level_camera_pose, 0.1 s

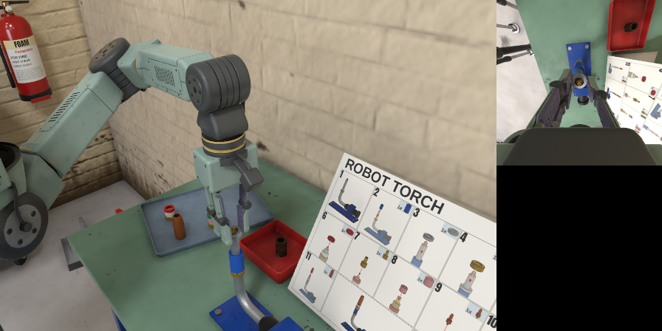R -54 446 556, 0 100 0, 84 0 54, 26. Base. Camera 673, -3 51 86, 100 7 0
R486612389500600500584500554026 B500500500

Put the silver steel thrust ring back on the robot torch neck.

R486614389500600500584500554017
